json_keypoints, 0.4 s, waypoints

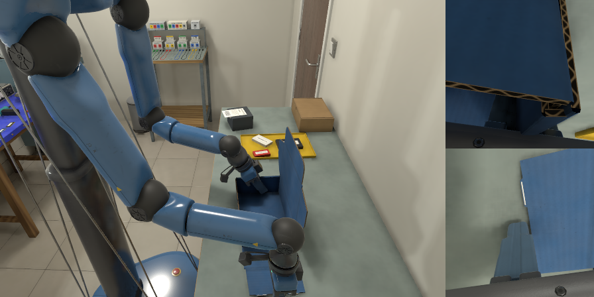R 523 -295 24, 0 0 -100, -13 99 0, 0. L 493 111 25, 52 7 -85, -13 99 0, 14. Base. Camera 440 -715 745, -9 83 -55, 100 8 -3
{"right": {"points": [523.2, -295.3, 143.7, 524.3, -305.2, 23.7, 521.8, -285.3, 23.7]}, "left": {"points": [430.3, 103.1, 126.9, 490.7, 127.8, 24.8, 495.0, 94.2, 24.8]}, "base": [0.0, 0.0, 0.000]}

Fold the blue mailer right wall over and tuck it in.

{"right": {"points": [528.4, -295.4, 140.7, 529.2, -305.3, 20.7, 526.7, -285.5, 20.7]}, "left": {"points": [430.1, 104.2, 113.9, 493.1, 128.7, 13.5, 497.2, 97.3, 13.4]}, "base": [0.0, -0.1, 0.000]}
